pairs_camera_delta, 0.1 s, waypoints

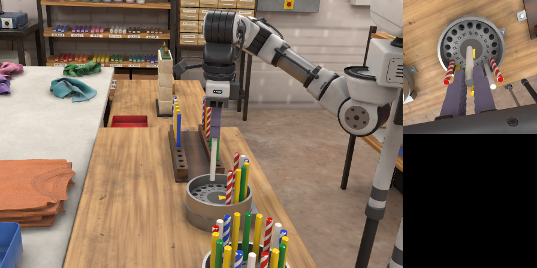R 30 -7 942, -4 92 39, 4 -38 92, 10. Base. Camera 555, 4 -93 -37

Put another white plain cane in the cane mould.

position x=+8 y=+19 z=-22 rotation rx=-0.2 ry=+0.0 rz=+0.0 grip=-10 | base forward=+0 left=+1 turn_left=+0.0
